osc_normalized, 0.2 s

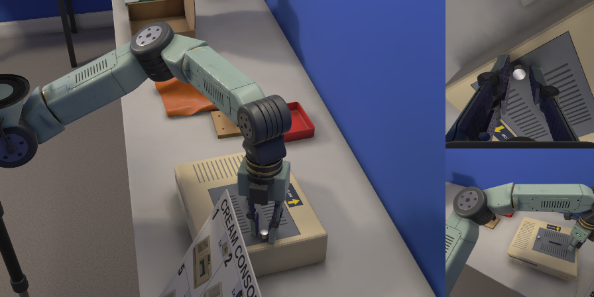R 681 -344 883, 0 0 -100, -87 49 0, 23. Camera 436 -1158 1706, 17 78 -60, 97 -24 -4

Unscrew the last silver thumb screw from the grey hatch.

[0.000, 0.000, -0.005, 0.002, -0.005, -0.662, 0.52]
